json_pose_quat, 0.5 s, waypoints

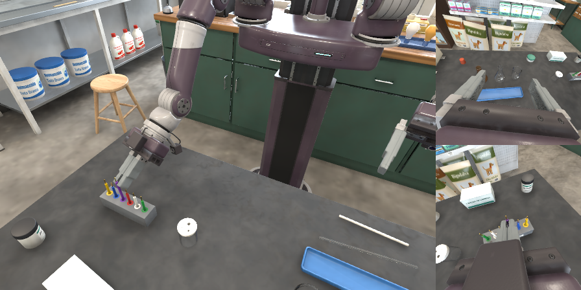R 686 -243 91, 81 -17 -57, -21 -98 1, 5. L 560 294 249, 85 -17 -49, -22 -98 -4, 94. Camera 941 133 542, -68 -34 -65, -46 89 1
{"right": {"position": [0.686, -0.243, 0.091], "rotation": [0.051, 0.881, -0.090, 0.462], "gripper": 0.005}, "left": {"position": [0.560, 0.294, 0.249], "rotation": [0.039, 0.858, -0.103, 0.501], "gripper": 0.094}}

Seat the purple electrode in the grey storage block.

{"right": {"position": [0.685, -0.243, 0.087], "rotation": [0.051, 0.884, -0.090, 0.457], "gripper": 0.000}}
